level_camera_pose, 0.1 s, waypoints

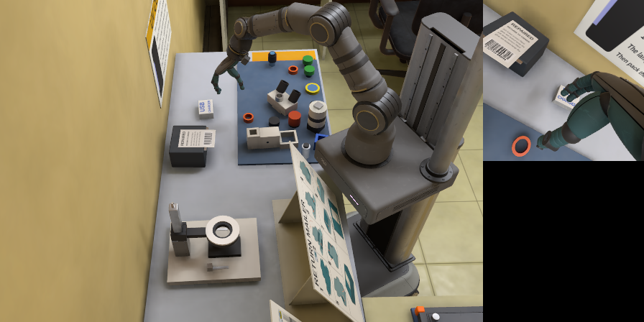R -67 1075 1218, 23 95 -19, -96 26 11, 67, tips 12 -1 105, 18 79 106, 3 79 106. Base. Camera 1225, -2 76 64, 100 3 0
R483769554523595481404526511067t500500500i500500500m500500500 B500500500

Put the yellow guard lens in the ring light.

R495770566514597480404518520068t500501500
